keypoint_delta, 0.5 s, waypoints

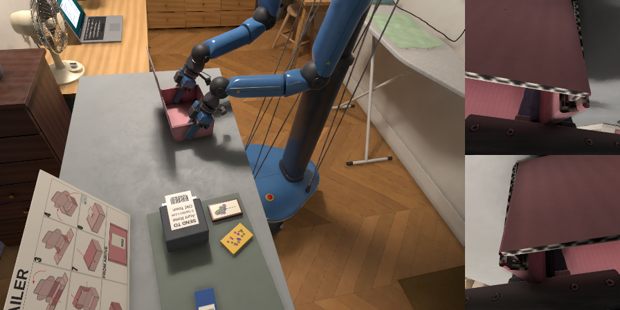R -188 808 995, -49 86 -16, 34 1 -94, 14. L -115 802 783, -52 83 -19, 35 0 -94, 14. Base. Camera 833, 5 76 65, 100 -7 0

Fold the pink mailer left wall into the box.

R494503498503502497500502505 L495503499500501504503501496 B500500501
